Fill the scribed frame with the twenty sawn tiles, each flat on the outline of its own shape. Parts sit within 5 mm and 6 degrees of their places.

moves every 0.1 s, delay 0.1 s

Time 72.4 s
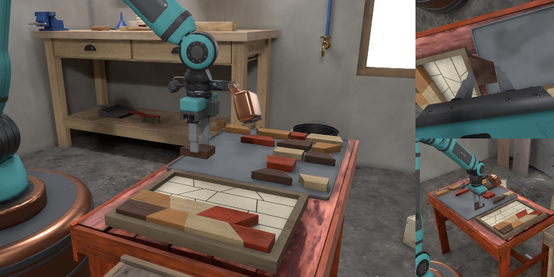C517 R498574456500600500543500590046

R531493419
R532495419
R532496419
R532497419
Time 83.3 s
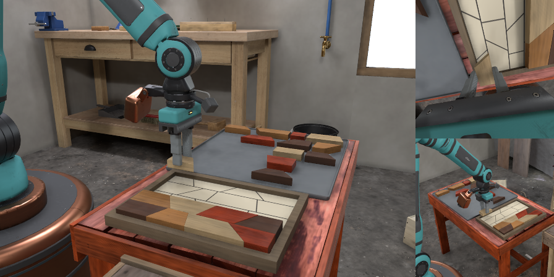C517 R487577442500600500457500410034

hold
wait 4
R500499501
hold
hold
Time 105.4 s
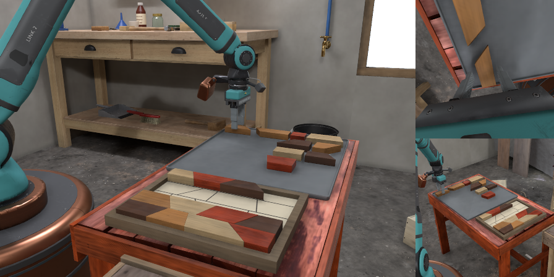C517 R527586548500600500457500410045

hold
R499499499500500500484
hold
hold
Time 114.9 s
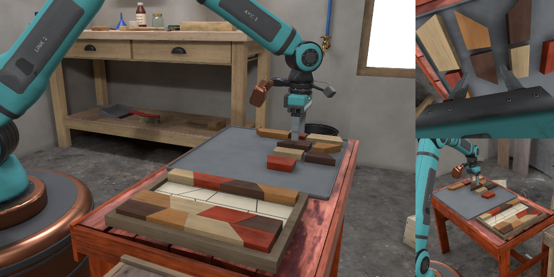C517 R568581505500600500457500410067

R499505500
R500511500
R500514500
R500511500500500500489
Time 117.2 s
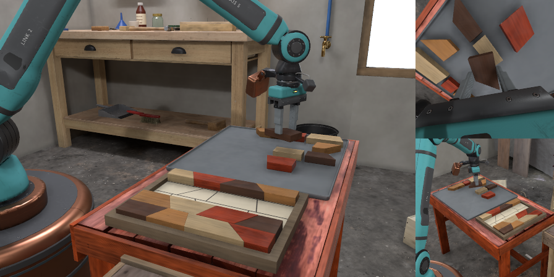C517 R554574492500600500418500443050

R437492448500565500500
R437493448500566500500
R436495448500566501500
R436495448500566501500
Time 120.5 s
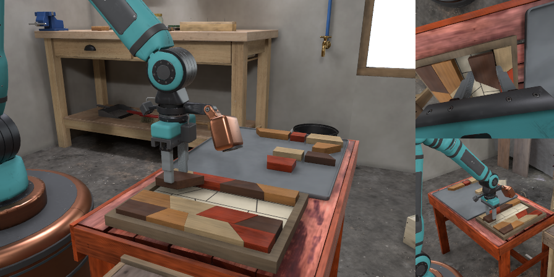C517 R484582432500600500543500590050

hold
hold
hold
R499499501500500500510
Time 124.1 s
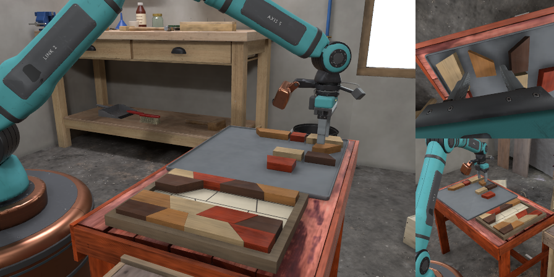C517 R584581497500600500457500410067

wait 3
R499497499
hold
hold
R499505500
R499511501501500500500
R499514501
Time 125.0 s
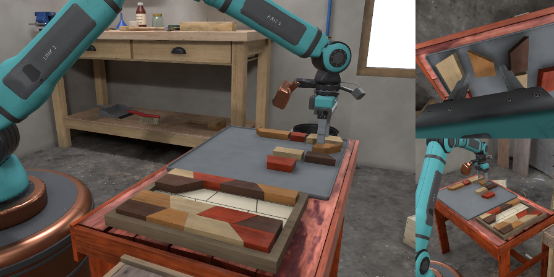C517 R584581497500600500457500410067

R499512501501500500489
R499507500
hold
hold
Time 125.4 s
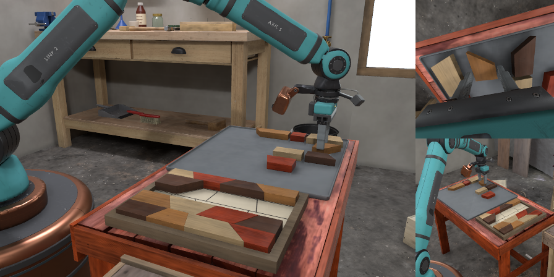C517 R584586497500600501457500410056

R499499500500500500484
hold
hold
hold
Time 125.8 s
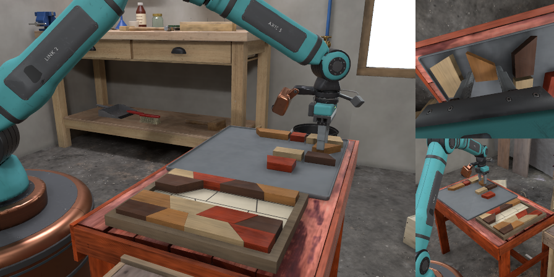C517 R584586497500600501457500410050

R499497500
R499493500
R499487500
R499480499
R498476498500501500500
R492475494500507500500
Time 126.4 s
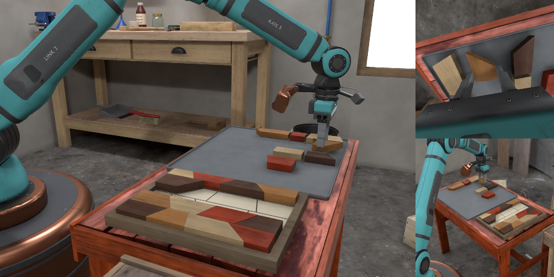C517 R584584497500600501457500410050

R484477487500516500500
R470479475500531499500
R457482464500544500500
R446485456500555500500
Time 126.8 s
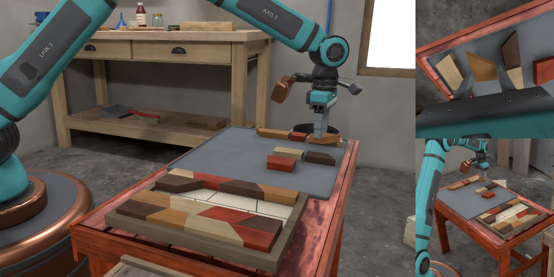C517 R580577494500600500444500417050

R439487451500561500500
R436490449500564500500
R436492448500566500500
R436493448500566501500
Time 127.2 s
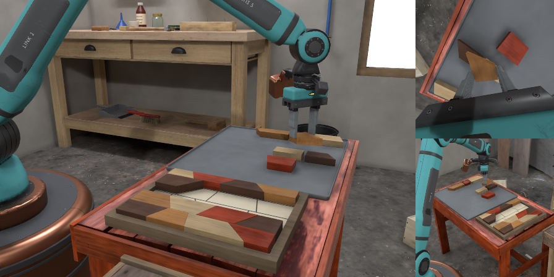C517 R563573479501600500405501467050

R436495448500566501500
R436495448500566501500
R436496448500566500500
R436496448499566500500
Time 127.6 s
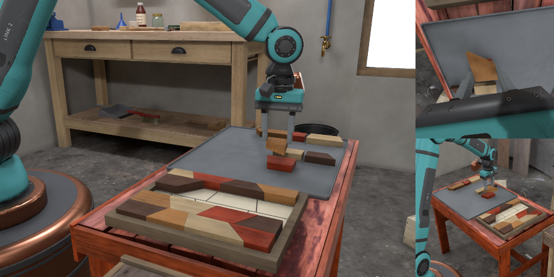C517 R542571462500600501408500540050

R435497448499565500500
R435498448499565501500
R436500448499565501500
R438503450500563501500
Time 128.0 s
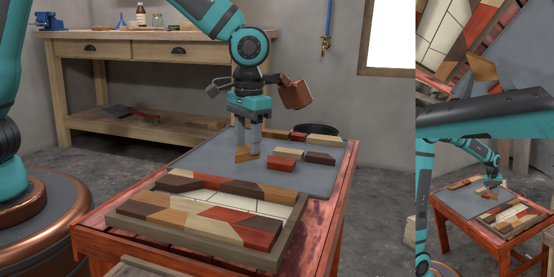C517 R522571445501600501460500592050

R443505454499559501500
R453509462499548500500
R466512472499535501500
R480514484499520500500
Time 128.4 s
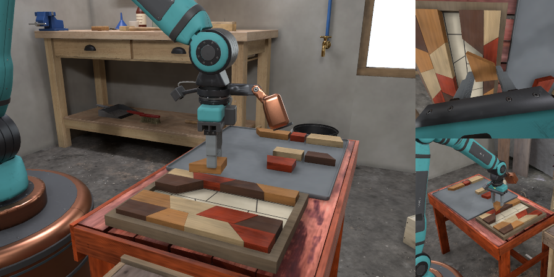C517 R503572429500600501526499597050

R491513493
R497509498
hold
R500500500500500500500
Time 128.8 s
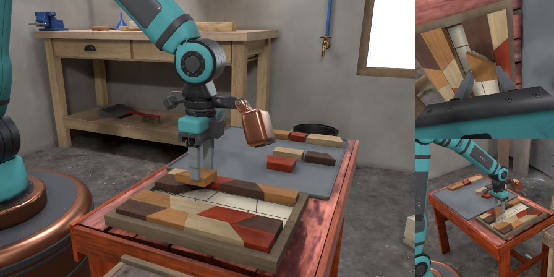C517 R499577425500600500543500590050

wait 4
R500499501
hold
hold
hold
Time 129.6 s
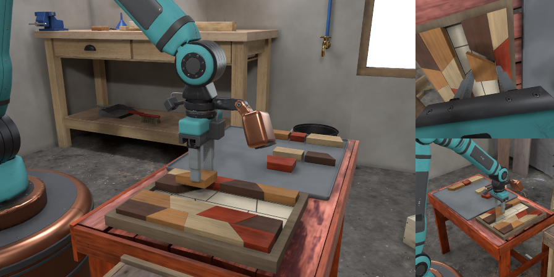C517 R499578425500600500543500590050

R500502500
R500506500
R500512500
R499516500
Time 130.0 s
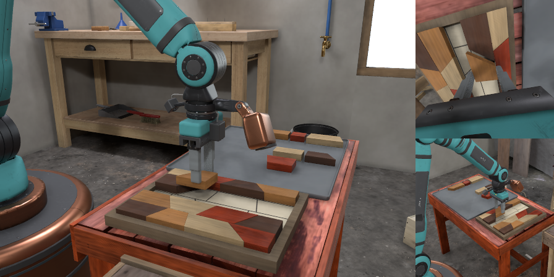C517 R499579425500600500543500590050

R499514501
R499510502
R499504503
hold
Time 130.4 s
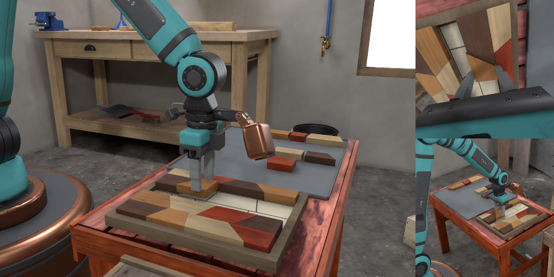C517 R499583425500600500543500590050

hold
hold
R500499501500500500510
R500499501500500500508
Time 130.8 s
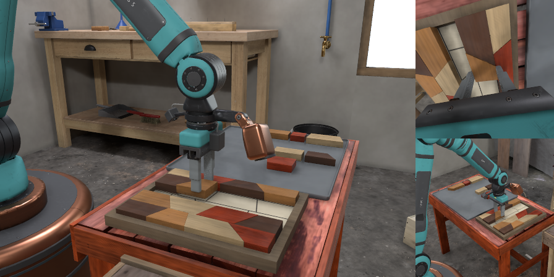C517 R499584426500600500543500590050

hold
R499499500
R499498500
R499492499
R500486500500500500509
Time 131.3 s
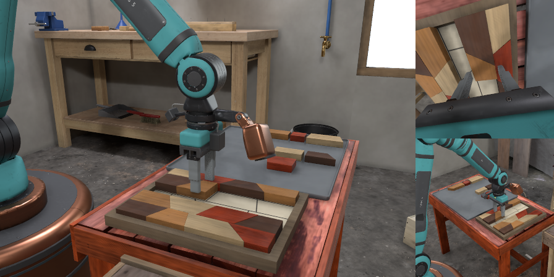C517 R499584426500600500543500590058

R506481506
R514479514
R529481528
R541483540
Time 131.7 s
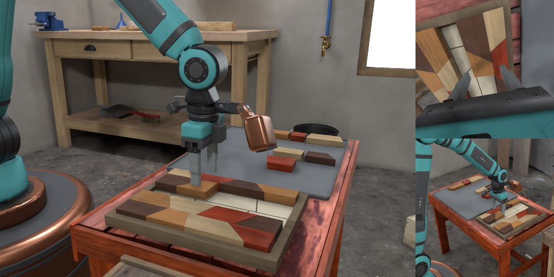C517 R500579427500600500543500590067

R552487550
R557489555
R560491557
R561493559
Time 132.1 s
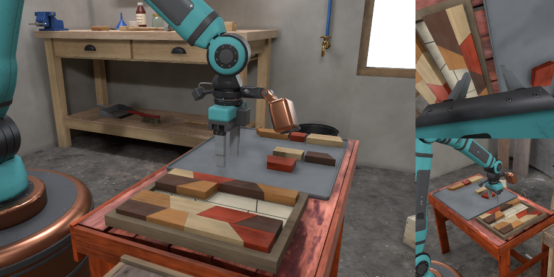C517 R515574442500600500543500590067

R562495559
R561496559
R561497558
R561497558
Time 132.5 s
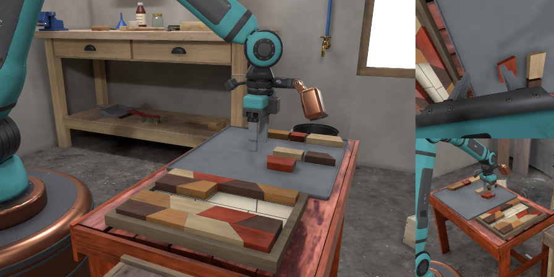C517 R535573461500600499543501590067

R562498558
R561499559
R561500559
R561500559
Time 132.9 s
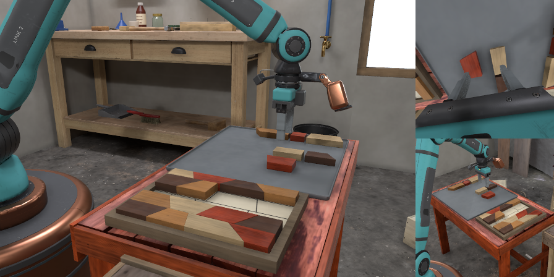C517 R555572480499600500543501590067

R561502558
R561504558
R558506556
R554509552500501499500
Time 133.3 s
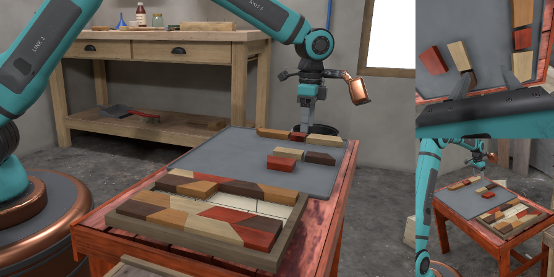C517 R575573500499600500543501590067

R544512542
R532515531
R518515518
R508513508
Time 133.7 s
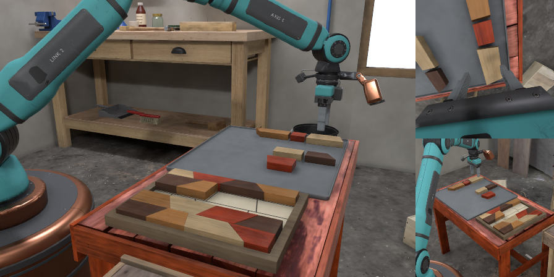C517 R590577515500600499543501590067

R502508502
hold
hold
hold
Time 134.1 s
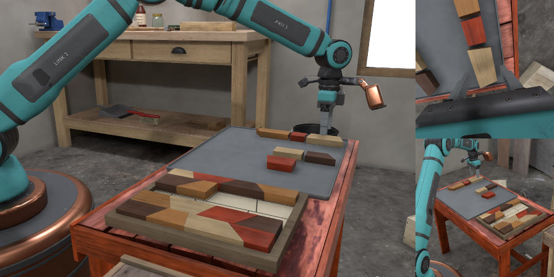C517 R592581517500600499543500590067

hold
hold
R499498499
R499498498
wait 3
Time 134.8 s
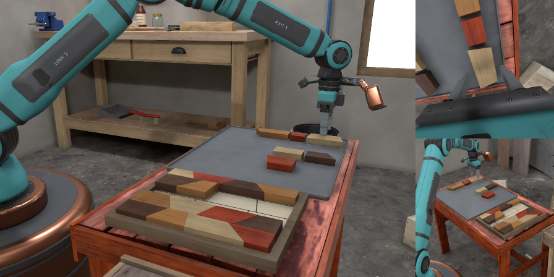C517 R592581517500600500543500590067

R499504500
R498510500
R498513500501499500500
R499511500501499500489
R499506499
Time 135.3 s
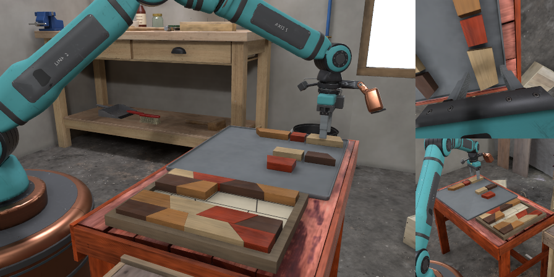C517 R592584517500600500543500590067

R499502499500500500500
R499500499
R499499500500500500484
hold
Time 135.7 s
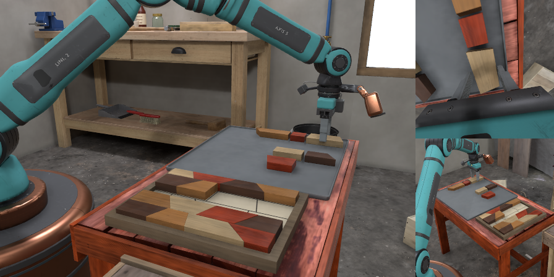C517 R592586516500600500543500590056

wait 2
R499497500
R499493500
R499487499
R500480499
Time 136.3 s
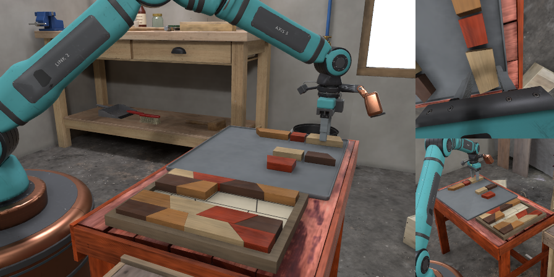C517 R592586517500600500543500590050

R499475498
R493475492
R485477482
R472479466
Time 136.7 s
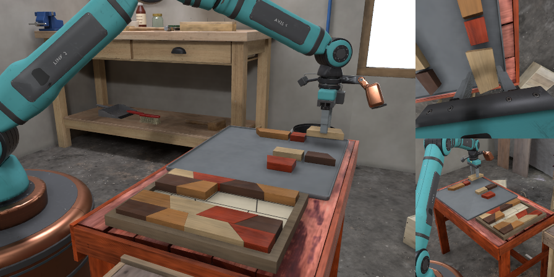C517 R591579516500600500543500590050

R461481451
R450485439
R445487432
R442490430
